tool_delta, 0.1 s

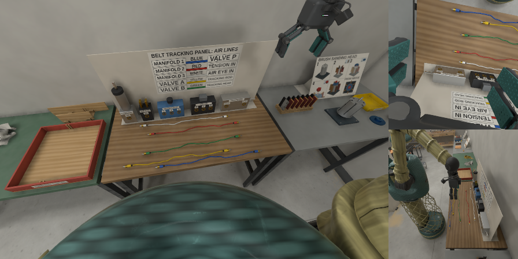R 356 249 519, 0 100 0, -100 0 -5, 112. Base. Head -3 53. Camera 780, 0 80 60, 100 0 0

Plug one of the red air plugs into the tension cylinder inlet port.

R500503505500502499500 B500500500
